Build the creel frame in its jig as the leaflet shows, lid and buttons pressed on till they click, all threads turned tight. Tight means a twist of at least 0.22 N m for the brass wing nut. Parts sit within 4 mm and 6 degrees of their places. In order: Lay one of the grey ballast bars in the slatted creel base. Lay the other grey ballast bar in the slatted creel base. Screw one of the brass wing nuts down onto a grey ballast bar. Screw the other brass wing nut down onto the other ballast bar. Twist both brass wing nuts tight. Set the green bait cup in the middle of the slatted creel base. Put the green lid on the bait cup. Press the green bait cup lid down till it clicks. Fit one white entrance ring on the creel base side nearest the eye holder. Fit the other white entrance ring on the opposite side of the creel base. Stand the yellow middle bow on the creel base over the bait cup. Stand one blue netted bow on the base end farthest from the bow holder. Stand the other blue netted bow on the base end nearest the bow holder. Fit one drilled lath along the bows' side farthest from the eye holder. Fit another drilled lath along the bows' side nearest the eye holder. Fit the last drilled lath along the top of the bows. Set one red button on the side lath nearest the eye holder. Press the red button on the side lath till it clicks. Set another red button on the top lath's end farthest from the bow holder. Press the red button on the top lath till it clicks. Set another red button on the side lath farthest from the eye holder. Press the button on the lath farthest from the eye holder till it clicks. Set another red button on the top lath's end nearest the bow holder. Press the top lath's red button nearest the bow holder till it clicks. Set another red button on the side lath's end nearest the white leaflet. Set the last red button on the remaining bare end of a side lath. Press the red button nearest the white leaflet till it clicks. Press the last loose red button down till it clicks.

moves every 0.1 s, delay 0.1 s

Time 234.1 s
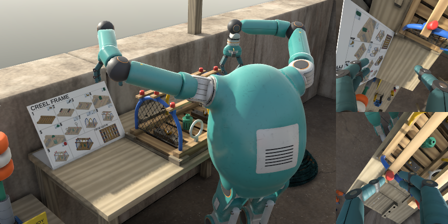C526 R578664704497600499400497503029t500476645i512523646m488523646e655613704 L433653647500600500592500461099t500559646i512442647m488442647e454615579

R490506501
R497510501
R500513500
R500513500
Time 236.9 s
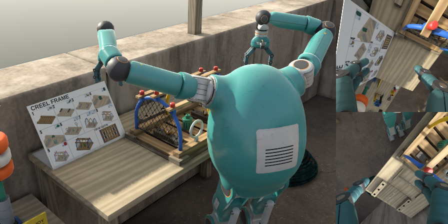C526 R612653700499600500400499503100t500441645i512557646m488558646e685609690 L433653647500600500592500461099t500559646i512442647m488442647e454615578

R500500500
hold
hold
hold
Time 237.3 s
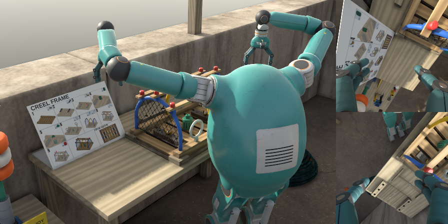C526 R612653700499600500400499503100t500441645i512557646m488558646e685609690 L433653647500600500592500461099t500559646i512442647m488442647e454615579

hold
hold
hold
hold
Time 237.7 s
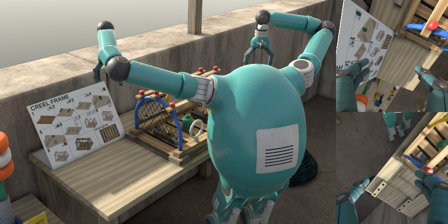C526 R612653700499600500400499503100t500441645i512557646m488558646e685609690 L433653647500600500592500461099t500559646i512442647m488442647e454615579

done
